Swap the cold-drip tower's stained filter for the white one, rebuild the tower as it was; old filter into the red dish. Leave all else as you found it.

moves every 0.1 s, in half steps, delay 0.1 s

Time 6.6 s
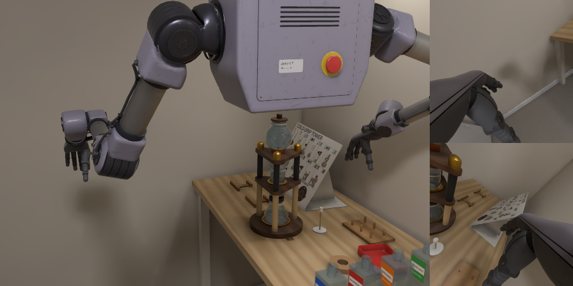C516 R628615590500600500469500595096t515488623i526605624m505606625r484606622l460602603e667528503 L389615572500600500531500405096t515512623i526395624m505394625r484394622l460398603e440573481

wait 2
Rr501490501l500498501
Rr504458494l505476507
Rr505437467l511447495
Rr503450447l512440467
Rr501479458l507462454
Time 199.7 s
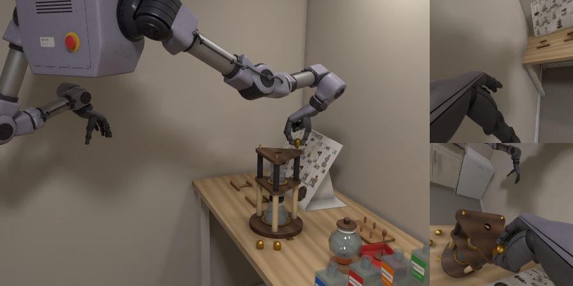C516 R572597594500600500407500538018t515530624i522562626m505564625r488543556l472540551e530538547 L383603640501600500452500412096t515512623i526395624m505394625r484394622l460398603e334569548

R501510501
R500510500
R501510499
R501512499
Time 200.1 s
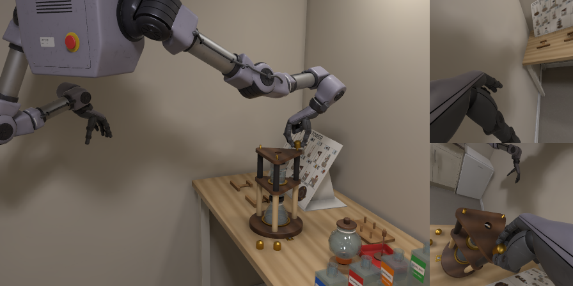C516 R572598594500600500407500538018t515530624i522562626m505564625r488543556l472540551e530537548 L383603640501600500452500412096t515512623i526395624m505394625r484394622l460398603e334569548

R500510500
hold
hold
R500500500
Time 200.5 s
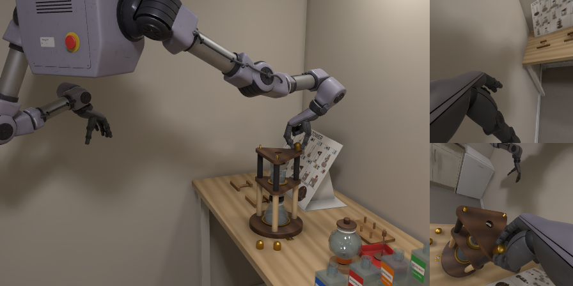C516 R572600594500600500407500538018t515530624i522562626m505564625r488543556l472540551e530536549 L383603640501600500452500412096t515512623i526395624m505394625r484394622l460398603e334569548

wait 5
R501502499500532497500
R501502499500564497500
R499500499501584499500
R500502500500598500500t504515496
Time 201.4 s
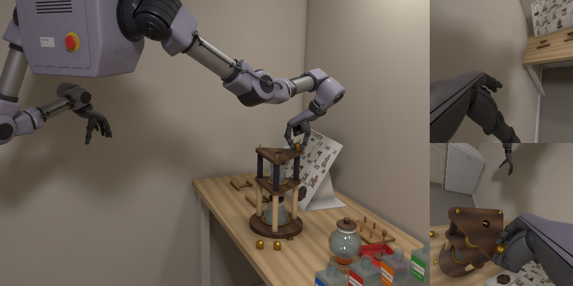C516 R572600594501600499417501556018t514530624i522563626m505564625r488543556l472540551e529543540 L383603640501600500452500412096t515512623i526395624m505394625r484394622l460398603e333569549

R499502499503610500500
R497500500503618500500
R497500500503620500500
R497502503503620500500
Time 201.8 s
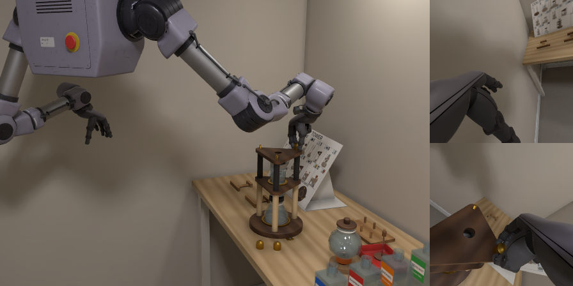C516 R572600595500600499477501597018t516531624i522563626m505564625r488543556l472540551e524555515 L383603640501600500452500412096t515512623i526395624m505394625r484394622l460398603e333569549

R499502501501618499500
R499500501501620499500
R500502503501620499500
R500502503500618497500
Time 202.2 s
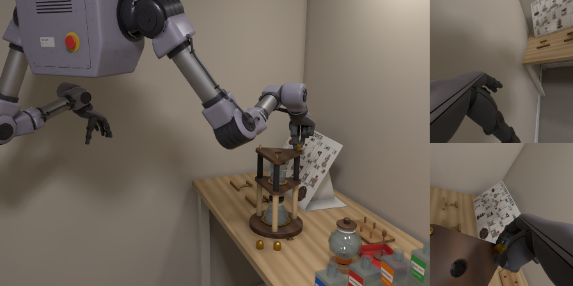C516 R572600595499600500557501582018t516530624i522563626m505564625r488543556l472540551e510565511 L383603640501600500452500412096t515512623i526395624m505394625r484394622l460398603e334569548

R500500503499620499500
R501500501499618499500
R501502501499620499500
R501500501499620499500
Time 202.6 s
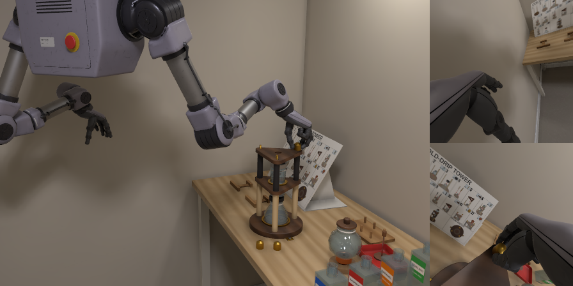C516 R572600595499600501599501513018t516530624i522563626m505563625r488543556l472540551e498569529 L383603640501600500452500412096t515512623i526395624m505394625r484394622l460398603e334569548

R501500501497620500500
R503500500497620500500
R503500500497610500500t501511497i499492498m500496499
R500500500499568499500t501503499i500498499m500499499
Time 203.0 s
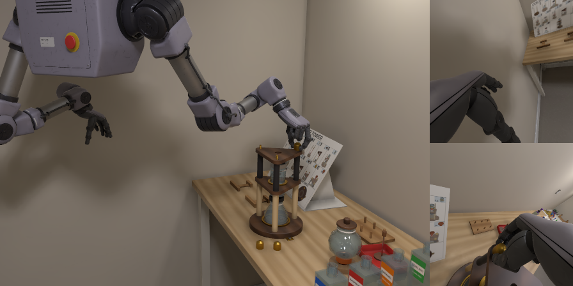C516 R573600595500600501576501435018t516530624i522562626m505563625r488543556l472540551e499561551 L383603640501600500452501412096t515512623i526395624m505394625r484394622l460398603e334569548

R497500500499514499500t501500500i500501500m500501500
R497500500499452501500t501500500i500501500
R497502500499408501500t501499500i500501500m500501500
R499502499500388500500i500501500
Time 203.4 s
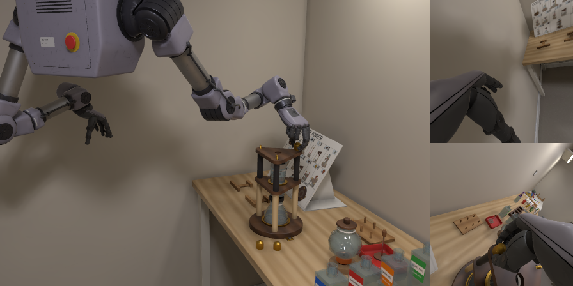C516 R573600596500600500565500424021t516529624i522564626m505565625r488543556l472540551e501558555 L383603640501600500452500412096t515512623i526395624m505394625r484394622l460398603e334569548

R496500499500384500500t500497500i500503500m500503500
R499498499500382500500t499496500i501506499m500505500r500499503l500499503
R499500499500380500500t499497500i500504499m500504500r500498506l501498505
R499500499501384499500r500498508l501498506
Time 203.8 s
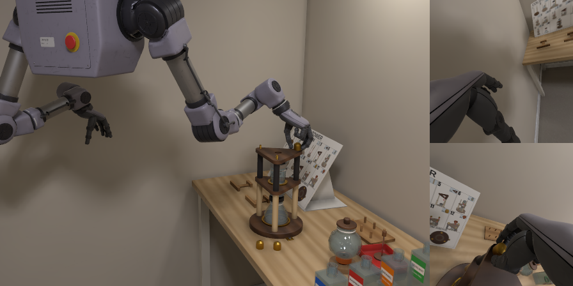C516 R572600595499600499600501495027t516526624i522568626m505568625r488542556l472540551e497569535 L383603640501600500452500412096t515512623i526395624m505394625r484394622l460398603e333569549

R499498499503384500500m500499500r500499506l500499505
R500498497501384501500m500499500r500499504l500499504
R501498499501382501500
R501500499500382503500
